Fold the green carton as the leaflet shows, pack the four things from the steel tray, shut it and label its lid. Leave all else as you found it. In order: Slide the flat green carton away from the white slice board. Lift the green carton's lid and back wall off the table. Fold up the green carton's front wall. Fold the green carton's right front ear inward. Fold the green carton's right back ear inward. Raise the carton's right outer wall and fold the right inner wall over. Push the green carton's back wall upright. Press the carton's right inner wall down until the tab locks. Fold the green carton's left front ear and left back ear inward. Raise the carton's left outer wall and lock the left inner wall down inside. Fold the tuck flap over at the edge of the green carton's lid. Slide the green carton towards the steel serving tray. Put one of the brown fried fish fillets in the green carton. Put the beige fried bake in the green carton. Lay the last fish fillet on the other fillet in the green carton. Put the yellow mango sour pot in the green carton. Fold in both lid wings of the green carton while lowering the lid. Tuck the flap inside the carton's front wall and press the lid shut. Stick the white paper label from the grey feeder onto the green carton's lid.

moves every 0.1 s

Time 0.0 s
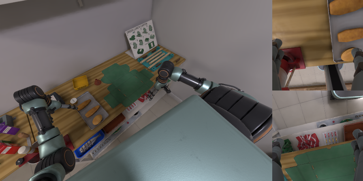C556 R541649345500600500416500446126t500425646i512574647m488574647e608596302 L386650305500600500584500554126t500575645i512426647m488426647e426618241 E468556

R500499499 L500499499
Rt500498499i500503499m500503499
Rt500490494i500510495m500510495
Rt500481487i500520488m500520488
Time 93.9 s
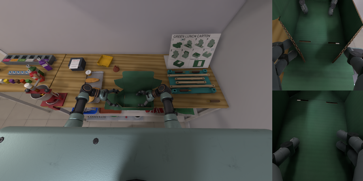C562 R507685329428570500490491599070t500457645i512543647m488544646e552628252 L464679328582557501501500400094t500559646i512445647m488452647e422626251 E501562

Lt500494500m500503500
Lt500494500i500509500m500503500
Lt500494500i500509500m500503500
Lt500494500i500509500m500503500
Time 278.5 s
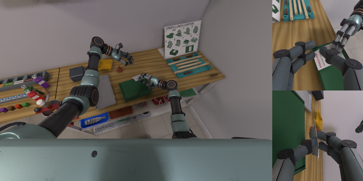C559 R510645365418528550488406532000t500493645i512506647m488507647e559628255 L492621383583556505506500400007t500512645i512488646m488489646e444599301 E500558

R498513486495500498500 L502539482
R502513489493500497500 L502539483500501500500
R503514491491500497500 L502539483
R504513491488500496500 L502540481
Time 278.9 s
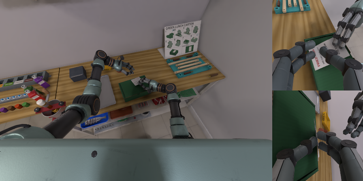C559 R509652360419536547484410541000t500493645i512506647m488507647e558629252 L493638376583556504505500400007t500512645i512488646m488489646e444608293 E500558

R503512492487500495500 L502536482
R502507495491500496500 L501522488
L500507495
L500500499
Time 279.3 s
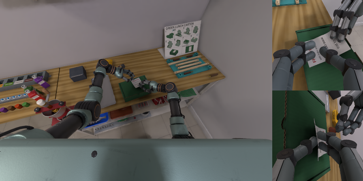C558 R511655358421545542480417552000t500493645i512506647m488507647e558629253 L494649371583556504505500400007t500512645i512488646m488489646e445612289 E500558

hold
L500499499
R498499496500502500500 L501503496
R496499494500503500500 L502507494
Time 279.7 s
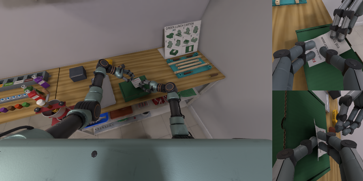C559 R510655357422545543480417552000t500493645i512506647m488507647e557629252 L494649371583556504505500400007t500512645i512488646m488489646e445612289 E500558

R494499492500504500500 L502509493
R495498493500503500500 L502508494
R497499495500502500500 L502505496
L501501498
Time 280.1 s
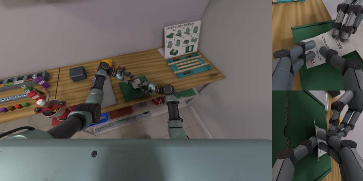C558 R509655355424545546483417553000t500493645i512506647m488507647e554629249 L495653369583556504505500400007t500512645i512488646m488489646e445613287 E500558

hold
hold
L500506499
L500513499
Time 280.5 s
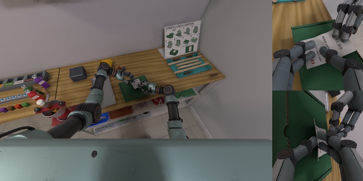C559 R508655355424545546483417553000t500493645i512506647m488507647e554629248 L495654369583556504505500400007t500512645i512488646m488489646e445613287 E500558

L500515498
L500511499
L500510499
Rt500503499i500497499 L499511498
